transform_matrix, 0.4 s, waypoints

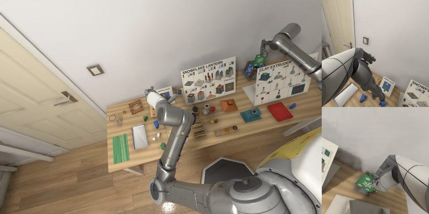R 612 -569 1064, -10 2 -99, 89 -45 -10, 0, tips 17 43 133, 18 57 135, 7 48 68, -12 47 60. L 607 223 1259, 45 -52 -72, -83 -55 -11, 104, tips 9 10 133, 25 -112 135, 6 -113 135, -11 -113 131. Base. Camera 193 363 1853, 50 -14 -86, -49 -86 -15
right matrix: 0.454 0.885 -0.101 0.612 0.890 -0.455 0.018 -0.569 -0.030 -0.098 -0.995 1.064; gripper: 0.000; thumb: 0.017 0.043 0.133; index: 0.018 0.057 0.135; middle: 0.007 0.048 0.068; ring: -0.012 0.047 0.060
left matrix: 0.340 -0.825 0.451 0.607 -0.647 -0.553 -0.525 0.223 0.682 -0.114 -0.722 1.259; gripper: 0.104; thumb: 0.009 0.010 0.133; index: 0.025 -0.112 0.135; middle: 0.006 -0.113 0.135; ring: -0.011 -0.113 0.131
base: 0.000 0.000 0.000

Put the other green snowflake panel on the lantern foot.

right matrix: 0.352 0.936 -0.020 0.602 0.936 -0.352 0.011 -0.632 0.003 -0.022 -1.000 1.030; thumb: 0.018 0.052 0.130; index: 0.020 0.048 0.132; ring: -0.011 0.046 0.060
left matrix: 0.341 -0.825 0.451 0.607 -0.647 -0.554 -0.524 0.223 0.682 -0.113 -0.722 1.259
